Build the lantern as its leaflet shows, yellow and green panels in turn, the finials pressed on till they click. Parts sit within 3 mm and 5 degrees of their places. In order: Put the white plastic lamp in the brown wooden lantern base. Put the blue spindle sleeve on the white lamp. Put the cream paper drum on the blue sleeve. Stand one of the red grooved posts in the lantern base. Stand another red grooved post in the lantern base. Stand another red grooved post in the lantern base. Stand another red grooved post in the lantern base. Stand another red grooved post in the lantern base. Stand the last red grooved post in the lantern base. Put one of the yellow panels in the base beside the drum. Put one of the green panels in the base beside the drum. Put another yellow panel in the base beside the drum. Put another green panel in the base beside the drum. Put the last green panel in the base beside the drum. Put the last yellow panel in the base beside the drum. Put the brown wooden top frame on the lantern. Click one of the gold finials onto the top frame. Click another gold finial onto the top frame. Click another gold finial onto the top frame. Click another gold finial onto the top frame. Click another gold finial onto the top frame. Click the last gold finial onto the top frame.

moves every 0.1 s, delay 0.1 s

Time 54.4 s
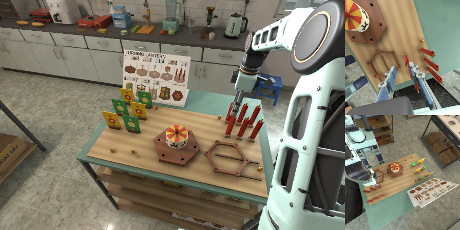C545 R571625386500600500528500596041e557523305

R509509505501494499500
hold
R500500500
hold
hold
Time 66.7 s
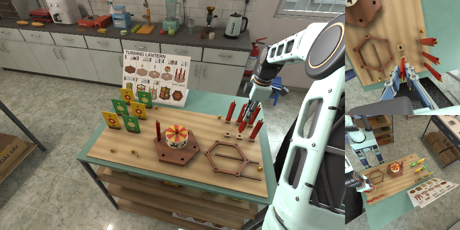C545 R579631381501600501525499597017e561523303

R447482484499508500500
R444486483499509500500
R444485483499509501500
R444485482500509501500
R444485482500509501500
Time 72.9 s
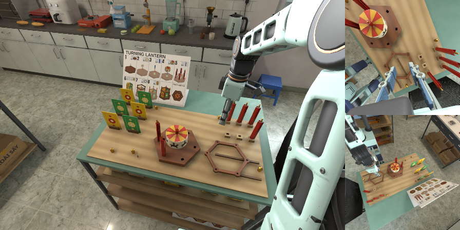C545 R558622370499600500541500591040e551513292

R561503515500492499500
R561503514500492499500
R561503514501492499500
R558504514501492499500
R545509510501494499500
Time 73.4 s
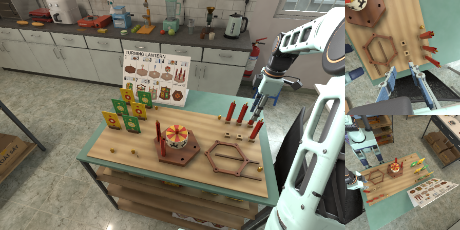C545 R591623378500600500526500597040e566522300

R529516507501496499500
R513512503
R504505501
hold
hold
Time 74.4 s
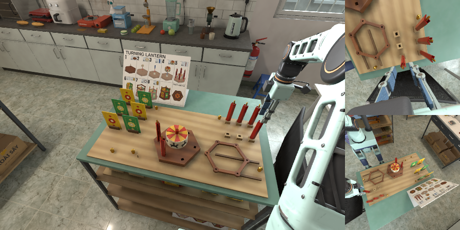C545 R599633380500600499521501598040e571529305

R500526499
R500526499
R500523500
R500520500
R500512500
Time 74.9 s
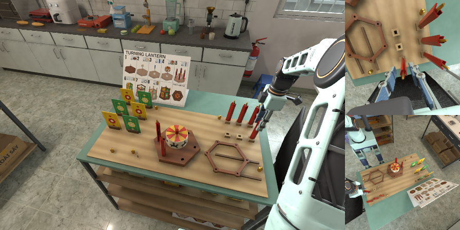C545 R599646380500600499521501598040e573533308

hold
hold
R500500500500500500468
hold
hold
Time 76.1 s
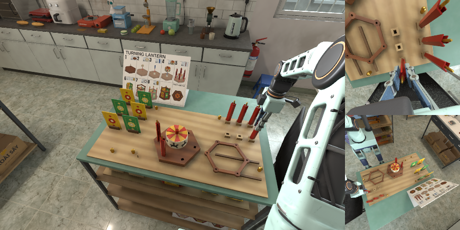C545 R599647380500600499521501598017e573533308

R500476500
R498476500500502500500
R487476501500509500500
R474477503500518500500
R460486505499529500500
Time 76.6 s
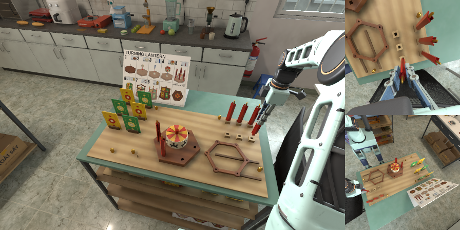C545 R595634381500600500530500595017e567527305

R451496506499536500500
R448500506500539500500
R447500506500540500500
R447500506500540501500e465496504
R447500506500539501500
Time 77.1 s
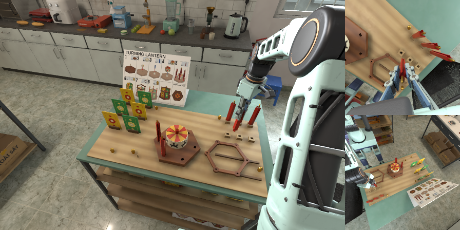C545 R569632383500600500584500554017e550523306

R447500506500539500500
R448500506500539500500
R447500506500540501500
R447500506500540501500
R448500506500539500500
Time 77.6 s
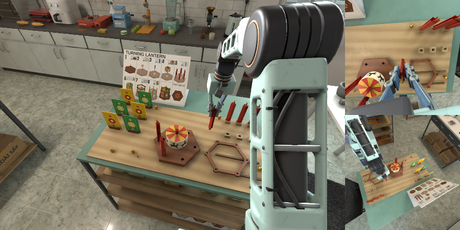C545 R539632386500600501598500482017e532523307

R448500506500539500500
R447500506500540501500
R447500505500540501500
R448501506500539500500
R451502506500537500500
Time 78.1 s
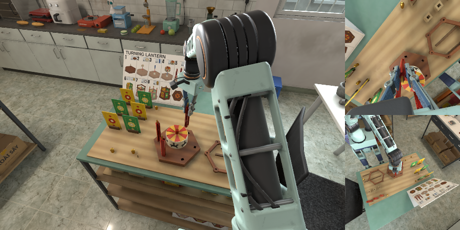C545 R510632389500600501560501420017e515528308

R466509504500527501500
R482515502501515501500
R493512501501506501500
hold
hold
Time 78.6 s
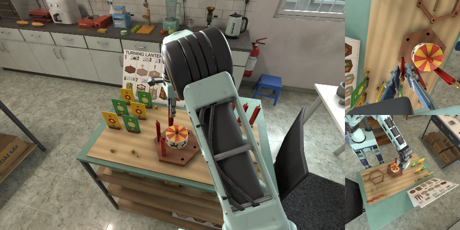C545 R497637390500600502529502404017e508533309

hold
R500501500
R501503500500501499500
R501505499
R501506499
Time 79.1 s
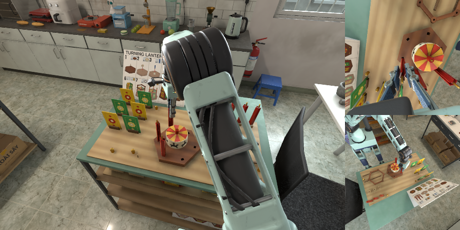C545 R497637390500600502529502404017e508533309

R500506500
R500506500
R500506500
R500506500
R500505500
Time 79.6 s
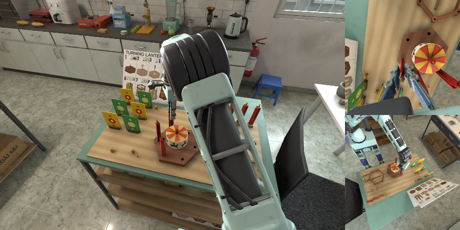C545 R498641390500600502529501404017e507534310

R500505500
R500505500
R500506500
R500506500
R500504500
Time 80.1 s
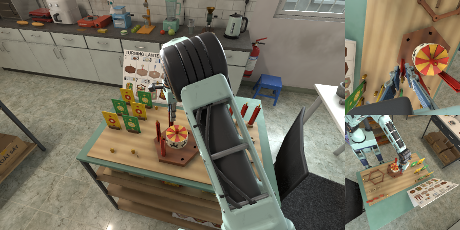C545 R498644390500600502529501404017e507535310

hold
hold
R500501500500500500518
hold
hold
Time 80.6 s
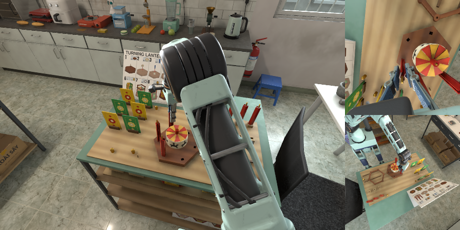C545 R498645390500600502529502404027e507535311

hold
R500497500
R500484500
R500469501
R503455501
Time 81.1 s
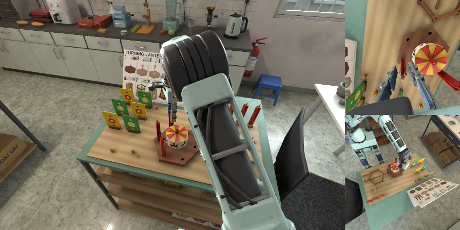C545 R498638390500600502529502404035e508533309

R511453502500501499505
R530466508499506500500
R547485512499510500500
R557497515499511500500
R557500514499511500500
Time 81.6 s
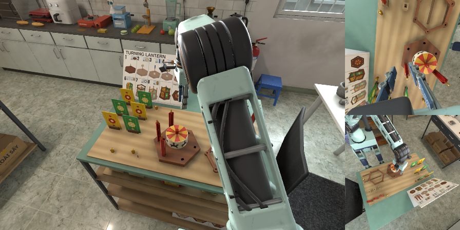C545 R516623395501600501517501401040e516529309

R557501514500511500500
R557501515500511500500
R557501515500511500500
R556501515500510500500
R557501514500510500500
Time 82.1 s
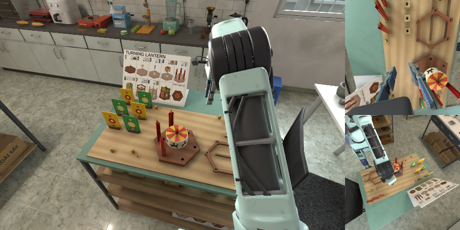C545 R547623403501600500496500400040e530536318

R558500514500511500500
R556501514500511500500
R551503513500510500500
R536510510500507500500
R521514506
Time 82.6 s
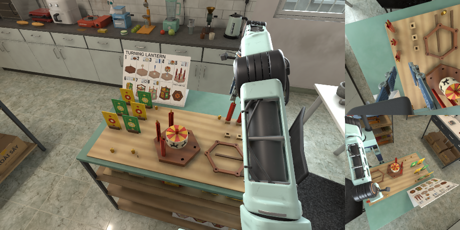C545 R574625410500600499478499402040e547551327

R507510502501501499500
hold
R500499500
hold
R501502500
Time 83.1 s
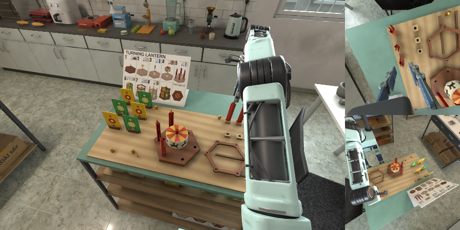C545 R576628411501600500477500403040e548552328

R502508500500501500500
R503514501501501499500
R502520501
R500523500
R500525500
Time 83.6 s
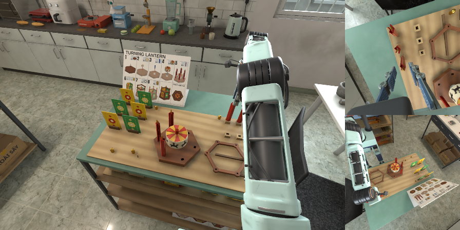C545 R577636411501600501477501403040e547553329

R500524500
R500522500e496509504
R500518500
R500510500
hold
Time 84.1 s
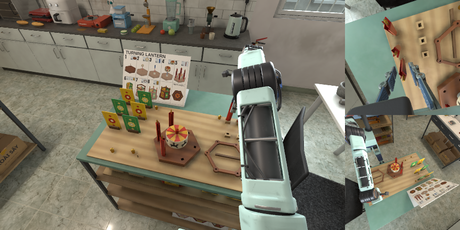C545 R577646411502600501477501403040e546557330

R500500500
R500500500500500500468
R500500500
hold
hold
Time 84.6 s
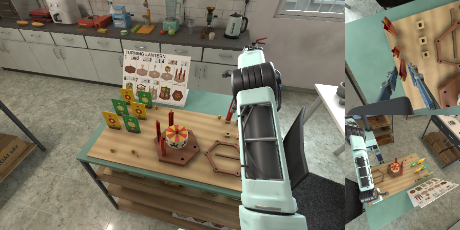C545 R577646411502600501477501403022e546557330

hold
hold
hold
hold
R500491500
R500482500
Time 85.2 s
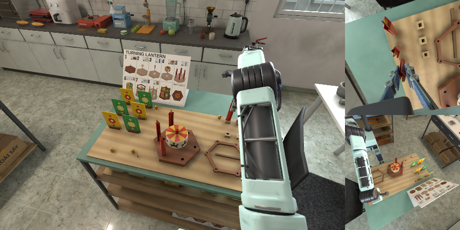C545 R577646411501600501477501403017e546556330

R500476500
R498476498
R488476489499498500500
R476477478499495500500
R464486468500492500500
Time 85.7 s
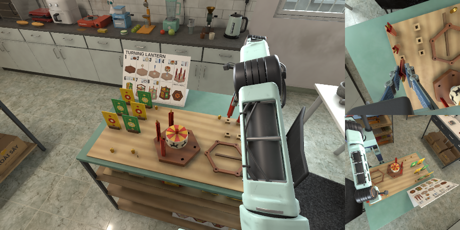C545 R574633408501600501479501402017e541545324

R458496461500490500500
R455500458499490500500
R455500458498490500500
R455501458498490500500
R455501458499490501500
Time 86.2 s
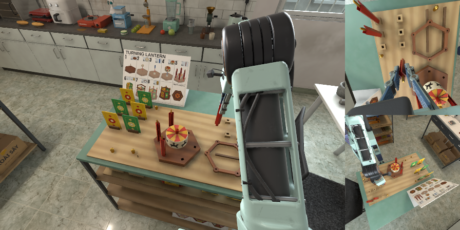C545 R551631386501600502497502400017e527523306

R455501458499490501500
R455500458499490500500
R455500458499489500500
R456500459499490500500
R457501459499491500500
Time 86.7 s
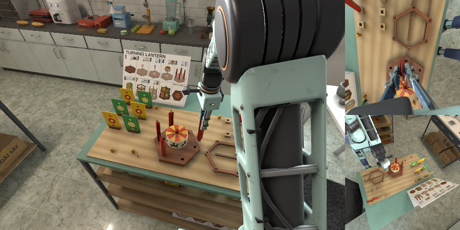C545 R526631363501600502517502401017e522511287

R459503462499490500500
R470509472499493501500
R483516484499496501500
R493512494
hold
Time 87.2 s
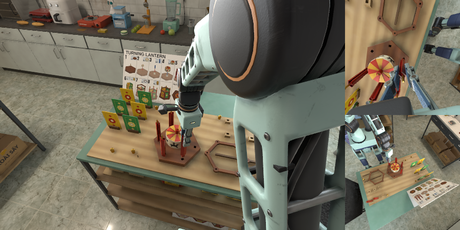C545 R511636348501600501529501404017e519509281

R500500500
hold
hold
hold
R501501500
R502503500
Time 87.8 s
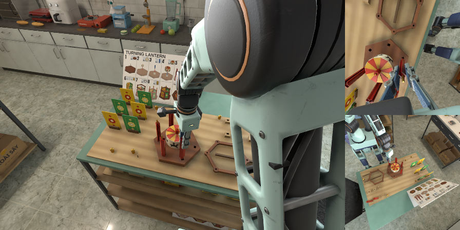C545 R510637348500600501529501404017e519509281

R502504500
R502505500
R501506500
R500506500
R500505500
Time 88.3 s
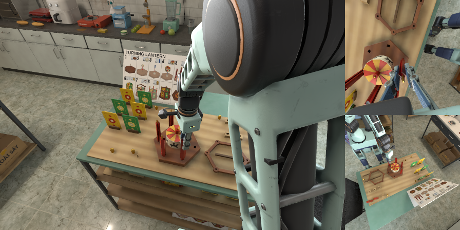C545 R511639348500600501529501404017e518510283

R500505500
R500506499
R500506500
R500505500
R500505500
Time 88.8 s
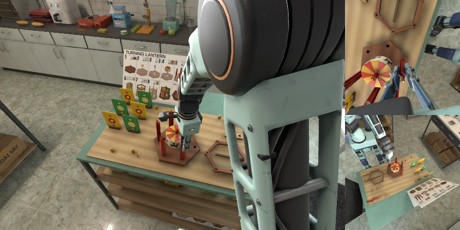C545 R511642348500600501529501404017e518511284

R500505500
R500500500
hold
hold
hold
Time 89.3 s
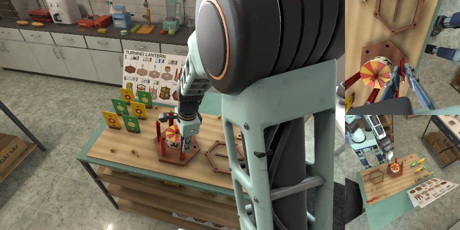C545 R511643348500600501529501404017e518511285

hold
hold
R500500500500500500518
hold
hold
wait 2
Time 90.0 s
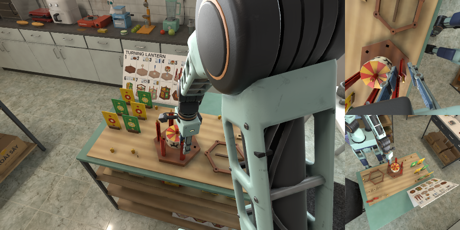C545 R511643348500600501529501404035e518511285

R500490500
R500474499
R501458500
R503446502500500500505
R515454511500503499500
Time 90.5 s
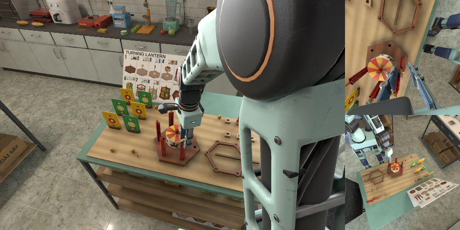C545 R512627348500600502529502404036e523506275

R533473525500507499500
R547491535499509500500
R551500538499509500500
R551503537500510500500
R550503536500510500500
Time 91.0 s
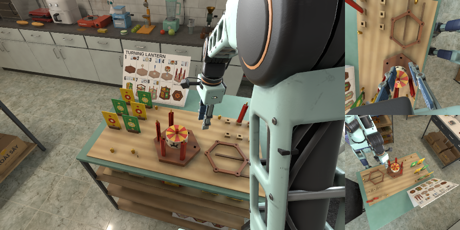C545 R534620365501600501514501401040e526510286

R552503537500509500500
R552503538501509500500
R551503538501510499500
R550503537501509499500
R550503536501509500500
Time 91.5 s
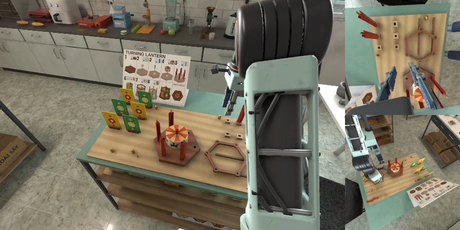C545 R562621386501600500496500400040e534524307

R551503536501509500500
R550503536501509499500
R547503536501509499500
R540507530501508500500
R527515520501505500500
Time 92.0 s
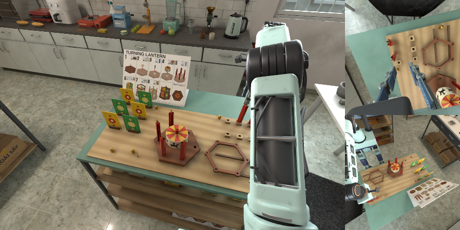C545 R588623405501600499480499402040e552547325

R513514510
R504506505501501499500
hold
hold
R500500500501500500500
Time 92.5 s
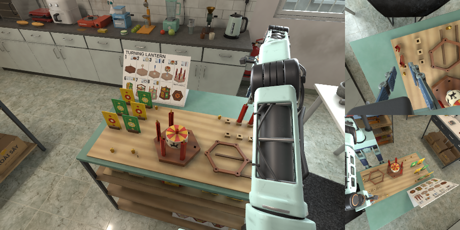C545 R591627408501600500477500403040e555553327

hold
hold
R500507501
R501514502
R501521501
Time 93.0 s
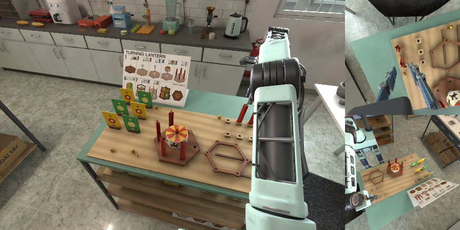C545 R592630408501600500477501403040e555553328

R501524500
R500525500
R500525500
R500524500
R499520500
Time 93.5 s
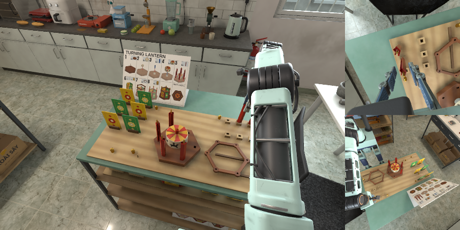C545 R592643408501600500477501403040e555557329

R500512500
R500504500
hold
R500499500500501500468
hold
hold
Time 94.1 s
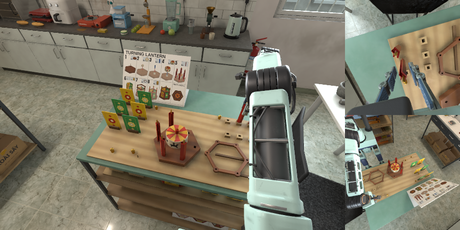C545 R592646408501600500477501403038e555558330

hold
hold
hold
hold
hold
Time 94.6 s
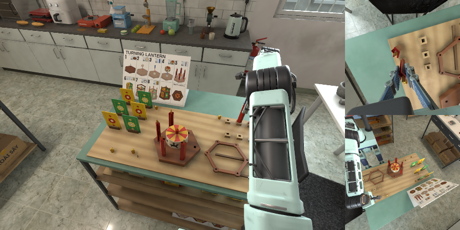C545 R592646408501600501477501403017e555558330

R500491500
R500482500
R500476500
R498476499500498501500
R487476492500491500500
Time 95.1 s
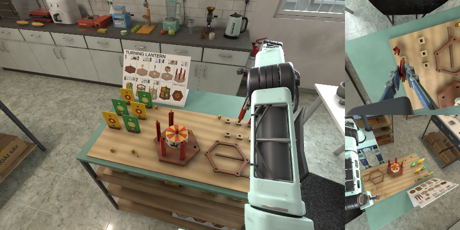C545 R592637408501600501478501402017e555555328

R474478483500483500500
R459485474500474500500e466455479
R451495468499467499500e465456474
R447500465499464499500e470459471
R447500465499464500500
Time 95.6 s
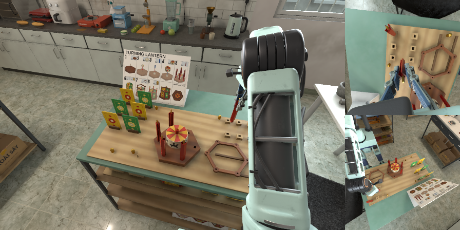C545 R570631394501600502528501404017e539531315

R447500465499464500500
R447501466499464500500
R447500466499465500500
R447500466499465500500
R449500467499465500500
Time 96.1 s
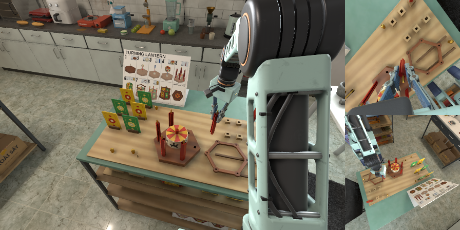C545 R541632374501600502582501443017e531516298

R453502469499467500500
R466509477499476500500
R481515487499488500500
R492512496499495500500
R498505499
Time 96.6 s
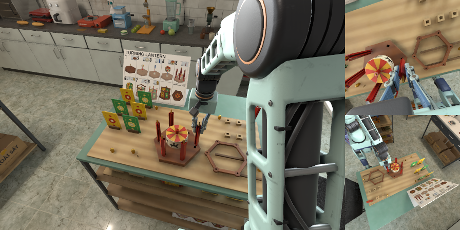C545 R526636364501600502597499478017e528513292

hold
hold
hold
R500502501500501501500
R500505502
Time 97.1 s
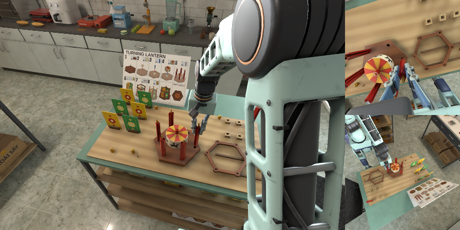C545 R526637364501600502597500477017e528513293

R501506502500501501500
R500505501
R500505500
R500506500
R500506500
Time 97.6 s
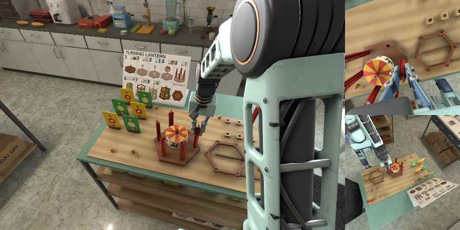C545 R526640365500600502597501476017e528515295

R500506500
R501506500500500500500
R500505500
R500505500
R500505500
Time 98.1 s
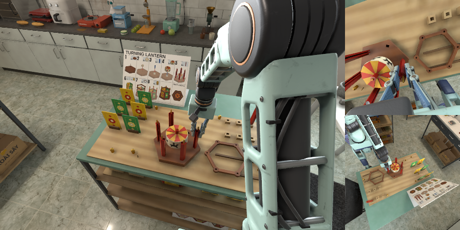C545 R526643365499600502597501477017e528516296

R500504500
hold
R500500500
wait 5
R500500500500500500518
hold
